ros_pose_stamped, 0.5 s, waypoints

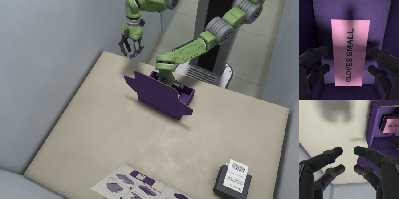R 550 -210 229, 36 0 -93, 0 100 0, 18, tips 18 -18 146, 18 16 145, -18 16 145, -18 -16 145. L 577 -7 58, 0 0 -100, 100 -1 0, 72, tips 19 44 147, 18 -43 147, -18 -44 147, -18 44 147. Base. Camera 1069 280 1080, -36 -29 -88, -52 85 -7
right_pose: {position: {x: 0.5503, y: -0.2100, z: 0.2290}, orientation: {x: 0.001, y: 0.983, z: 0.002, w: 0.184}}
right_gripper: {position: 0.0177}
right_thumb: {thumb_x: 0.0182, thumb_y: -0.0180, thumb_z: 0.1461}
right_index: {index_x: 0.0184, index_y: 0.0157, index_z: 0.1453}
right_middle: {middle_x: -0.0184, middle_y: 0.0155, middle_z: 0.1452}
right_ring: {ring_x: -0.0184, ring_y: -0.0156, ring_z: 0.1452}
left_pose: {position: {x: 0.5769, y: -0.0070, z: 0.0580}, orientation: {x: 0.710, y: 0.704, z: -0.001, w: 0.002}}
left_gripper: {position: 0.0716}
left_thumb: {thumb_x: 0.0186, thumb_y: 0.0442, thumb_z: 0.1466}
left_index: {index_x: 0.0184, index_y: -0.0433, index_z: 0.1466}
left_middle: {middle_x: -0.0184, middle_y: -0.0436, middle_z: 0.1466}
left_ring: {ring_x: -0.0184, ring_y: 0.0440, ring_z: 0.1469}
base: {forward: 0.0000, left: 0.0000, turn_left: 0.000}

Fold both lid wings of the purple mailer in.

right_pose: {position: {x: 0.5503, y: -0.2101, z: 0.2290}, orientation: {x: 0.001, y: 0.983, z: 0.002, w: 0.184}}
right_gripper: {position: 0.0259}
right_thumb: {thumb_x: 0.0182, thumb_y: -0.0207, thumb_z: 0.1470}
right_index: {index_x: 0.0184, index_y: 0.0212, index_z: 0.1467}
right_middle: {middle_x: -0.0184, middle_y: 0.0211, middle_z: 0.1466}
right_ring: {ring_x: -0.0184, ring_y: -0.0206, ring_z: 0.1466}
left_pose: {position: {x: 0.5770, y: -0.0065, z: 0.1316}, orientation: {x: 0.710, y: 0.705, z: -0.001, w: 0.001}}
left_gripper: {position: 0.0720}
left_thumb: {thumb_x: 0.0186, thumb_y: 0.0444, thumb_z: 0.1466}
left_index: {index_x: 0.0184, index_y: -0.0435, index_z: 0.1466}
left_middle: {middle_x: -0.0184, middle_y: -0.0437, middle_z: 0.1466}
left_ring: {ring_x: -0.0184, ring_y: 0.0449, ring_z: 0.1469}
base: {forward: 0.0001, left: -0.0001, turn_left: 0.000}
